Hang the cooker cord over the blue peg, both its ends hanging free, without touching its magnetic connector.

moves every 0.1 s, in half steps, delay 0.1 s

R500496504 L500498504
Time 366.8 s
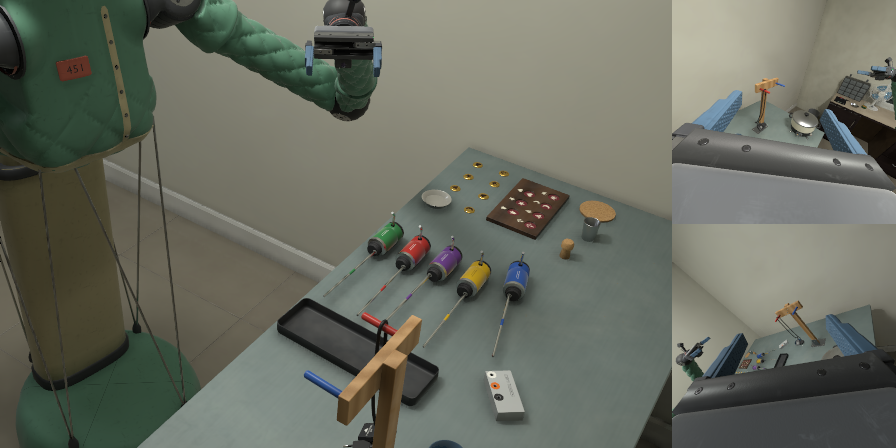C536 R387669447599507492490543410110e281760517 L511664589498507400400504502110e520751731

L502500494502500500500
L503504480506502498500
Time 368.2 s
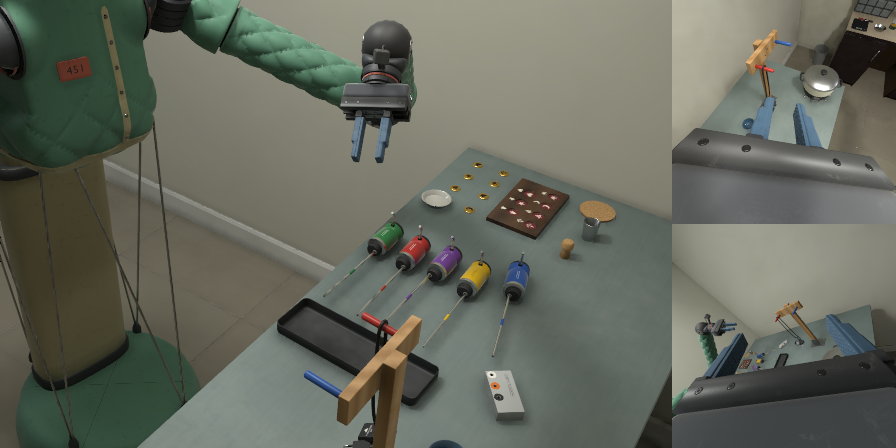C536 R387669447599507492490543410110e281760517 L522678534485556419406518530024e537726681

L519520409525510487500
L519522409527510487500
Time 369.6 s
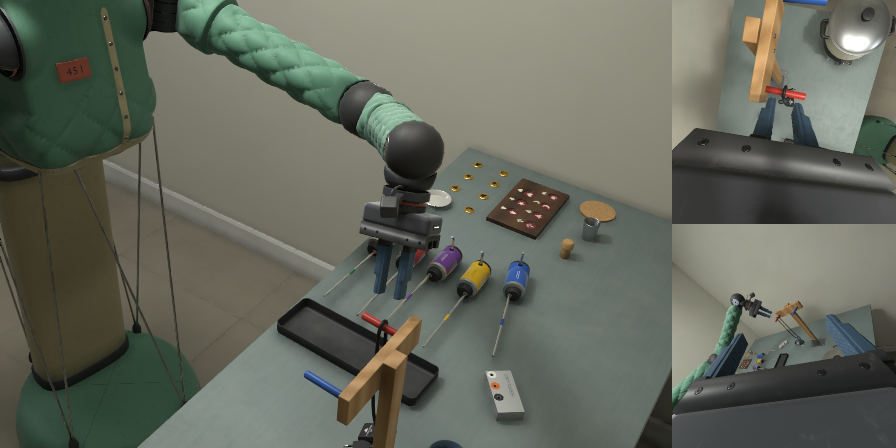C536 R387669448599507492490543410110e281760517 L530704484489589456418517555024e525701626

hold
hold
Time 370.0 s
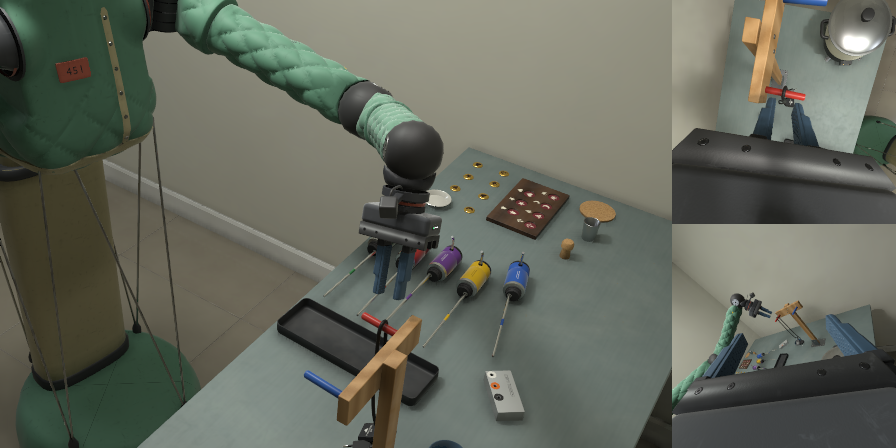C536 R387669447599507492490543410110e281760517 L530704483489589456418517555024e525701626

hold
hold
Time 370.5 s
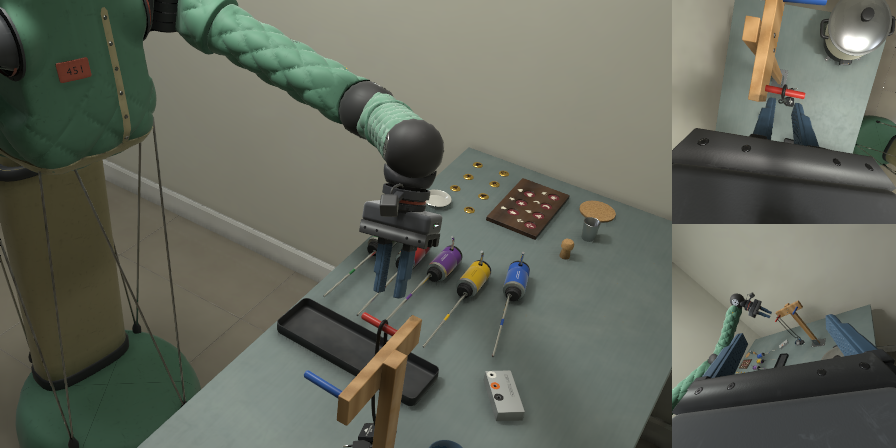C536 R387669448599507492490543410110e281760517 L530704484489589456418517555024e525701627

L498506500
L498518494
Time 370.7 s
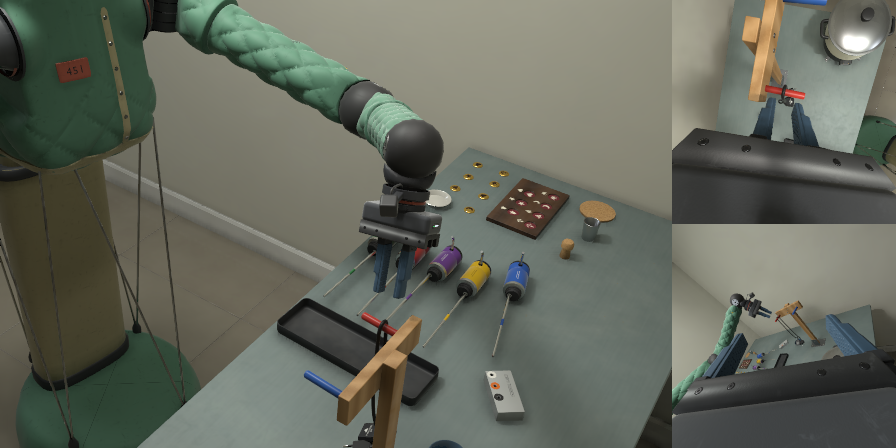C536 R387669447599507492490543410110e281760517 L530704484490589456418517555024e525701626

L495532486
L493540482
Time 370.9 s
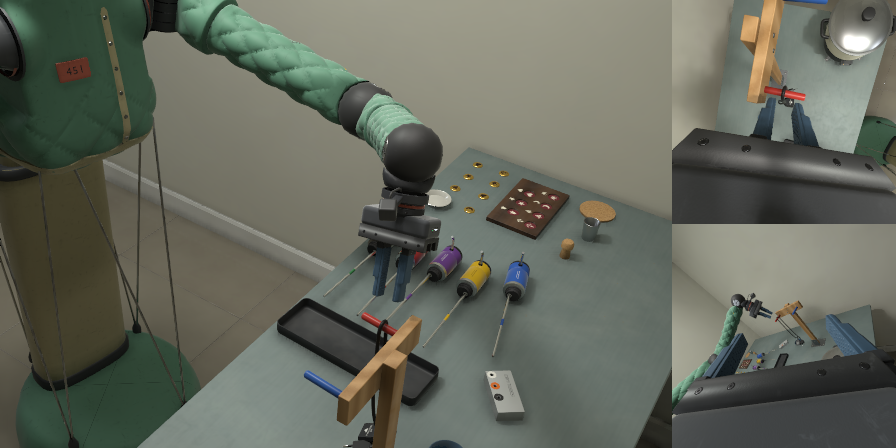C536 R387669447599507492490543410110e281760517 L529706483489589456418517555024e525702626

L493536484
L497522490
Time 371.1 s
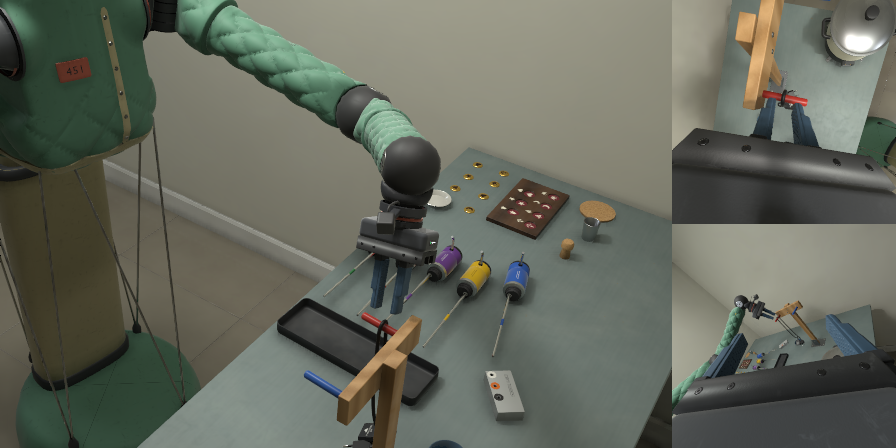C536 R387669447599507492490543410110e281760517 L529711481489589456418517555024e524703625

L500510496500500498476
hold
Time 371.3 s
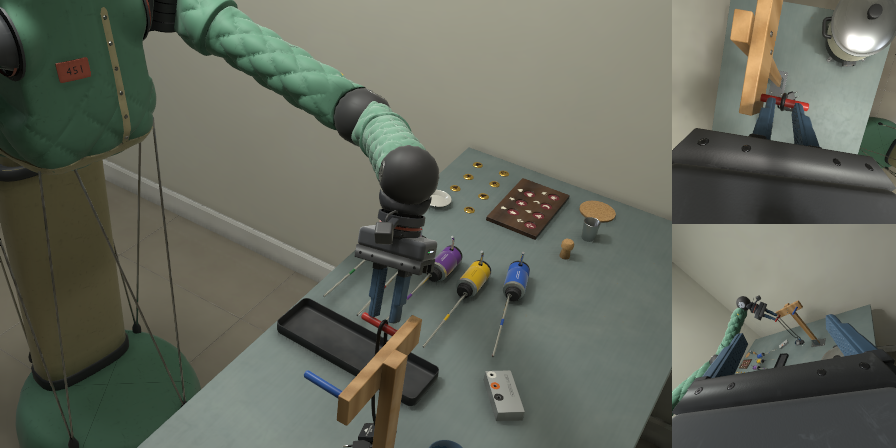C536 R387669448599507492490543410110e281760517 L528712480489589456418517555025e523704624

R502500500
R502498500
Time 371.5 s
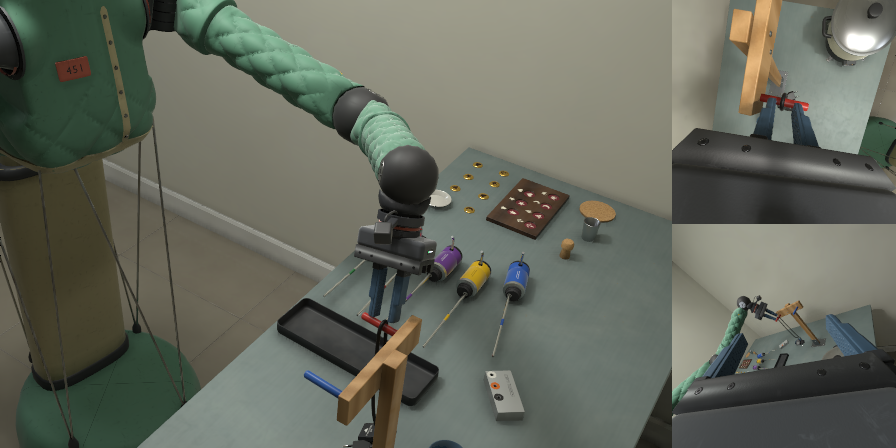C536 R387669448599507492490543410110e281760517 L528713480489590457419517556012e523704624

hold
hold
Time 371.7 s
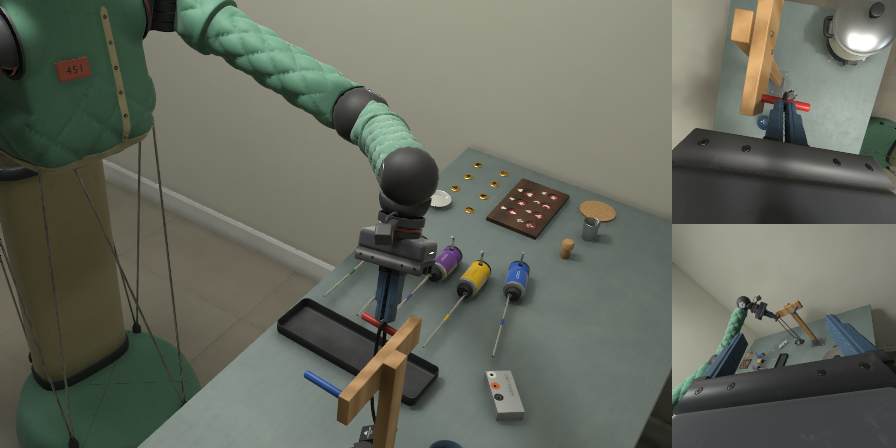C536 R387669447599507492490543410110e281760517 L529713480490590457419518555005e523704623

hold
hold
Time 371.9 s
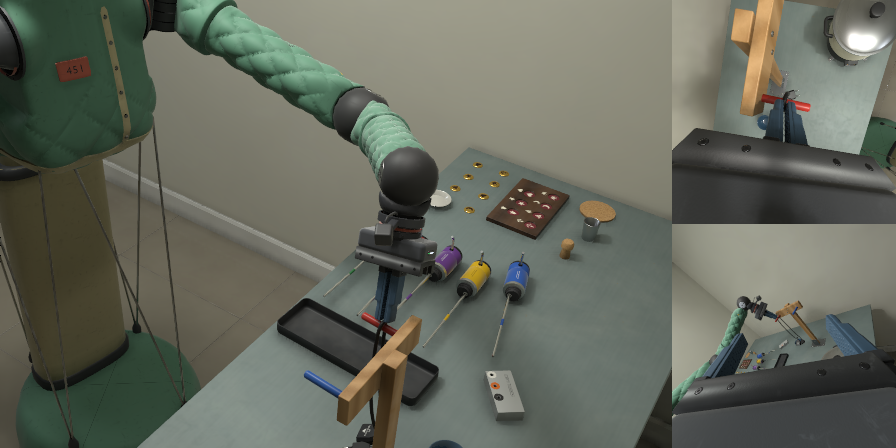C536 R387669448599507492490543410110e281760517 L529713480490590457419518555005e523704623

hold
hold
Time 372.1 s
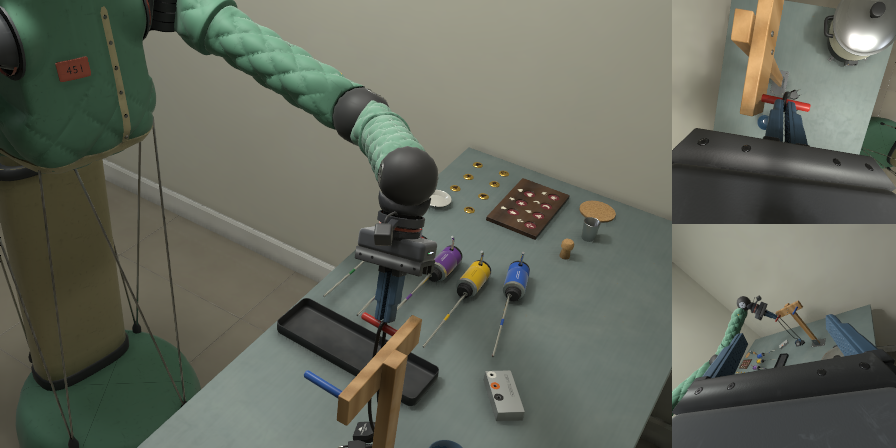C536 R387669448599507492490543410110e281760517 L529713480490590456419518555005e523704623

hold
L496494500
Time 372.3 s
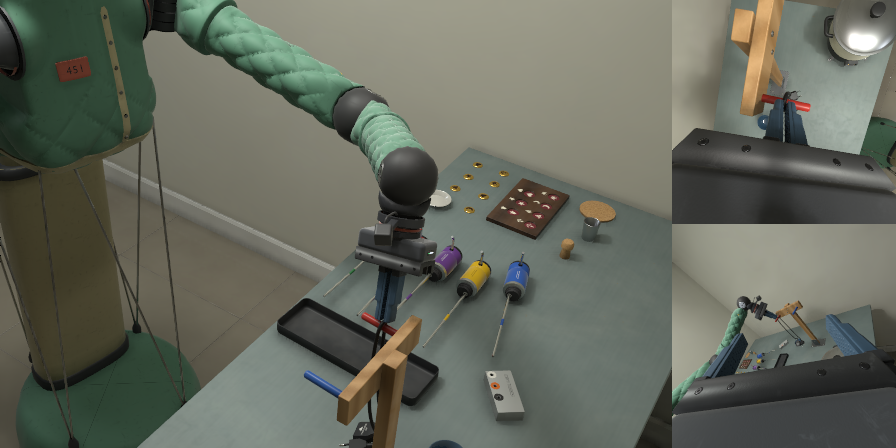C536 R387669448599507492490543410110e281760517 L529713480490590457419518555005e523704623

L492480502
L475466515
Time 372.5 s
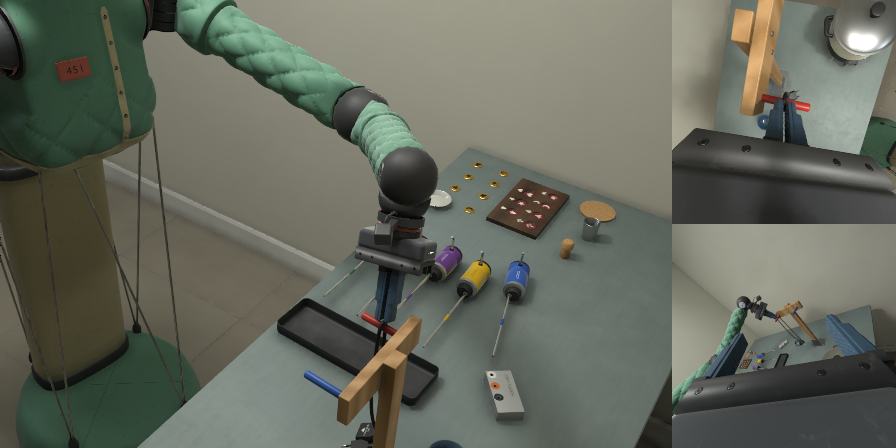C536 R387669447599507492490543410110e281760517 L529712479490590457419518555005e523703623

L454456530
R497492510 L432464538
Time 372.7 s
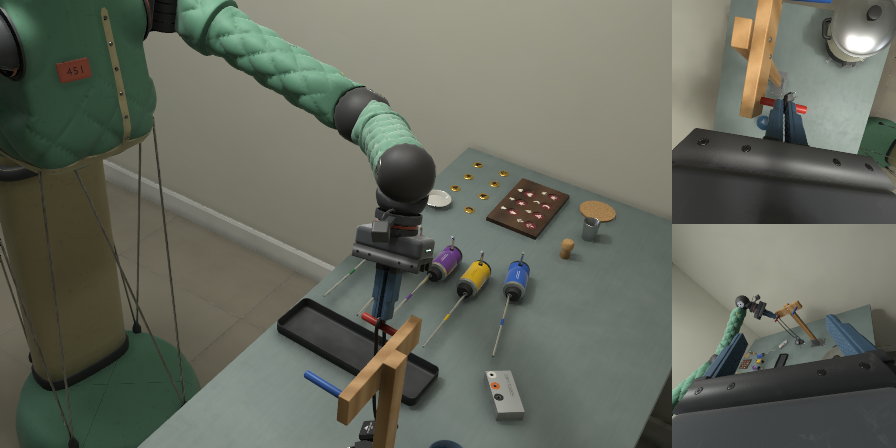C536 R387669447599507492490544411110e281760517 L526710480490590457419518555005e523703624

L419480524e487518491
L421490482500500502500e466510456
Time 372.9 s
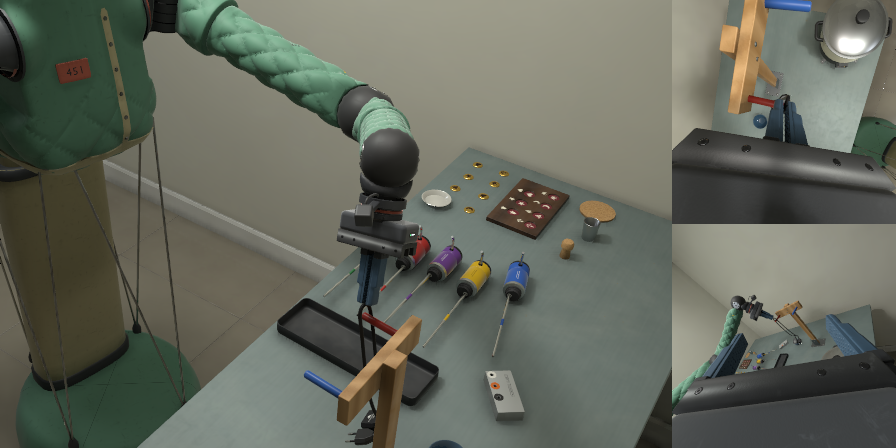C536 R387669447599507492490543410110e281760517 L520706483490589456419518555005e525703626

R500500500 L435496439
L442500419498502502500
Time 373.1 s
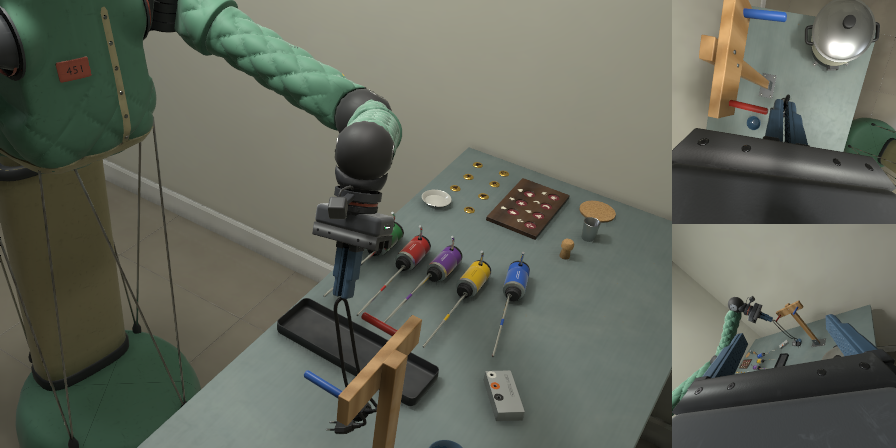C536 R387668448599507492490543410110e281760517 L511705482490589456418518555005e522705623

L446500419
L452496428
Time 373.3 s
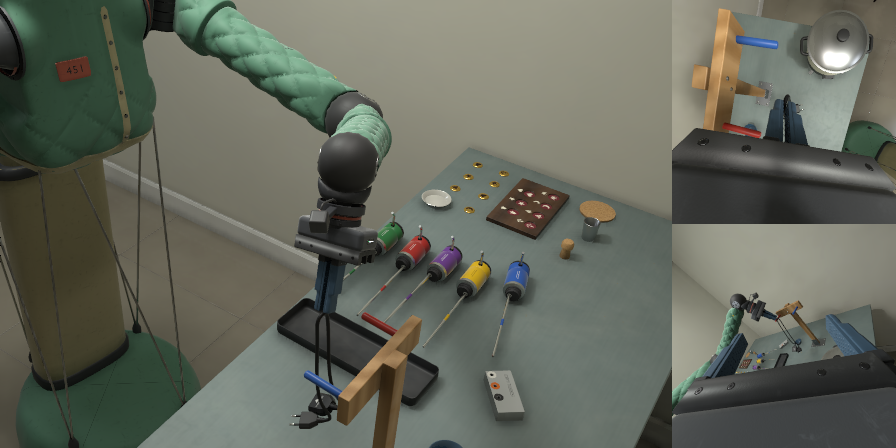C536 R387669447599507492490543410110e281760517 L504706473489589456419517556005e517702616

R501492510 L461492442496498500500
L478492457
